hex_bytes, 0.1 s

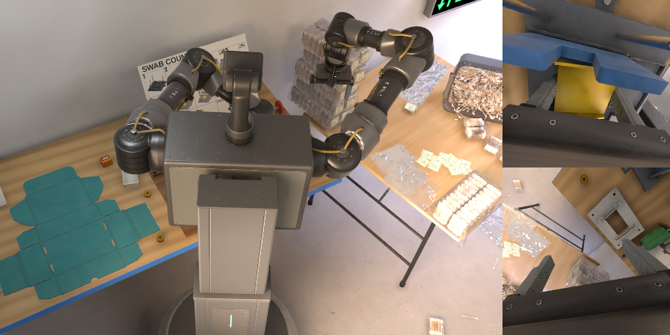R 330 1305 1410, 0 100 0, -100 0 0, 110. L 84 1523 1229, 0 100 0, 50 0 -87, 79. Base. Camera 1557, 4 77 64, 100 -5 0

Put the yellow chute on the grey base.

80080080080080080000080080080080080080022F800800800
